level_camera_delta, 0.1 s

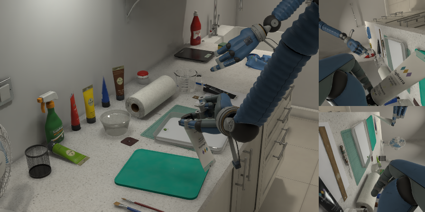R 268 774 1937, -68 63 37, -50 -2 -87, 40, tips 27 29 198, 27 121 200, 11 70 119, -18 64 107. L 89 714 1299, -79 31 54, -56 1 -83, 18, tips 27 -43 198, 29 -103 199, 11 -72 101, -19 -69 90. Camera 938, -1 45 89, 100 2 0

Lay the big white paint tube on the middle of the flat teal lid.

R497536508506496505501t500500500i500499500m500500500r500500500 L444535475493498492485t503467490i504531489m500500500r500500500
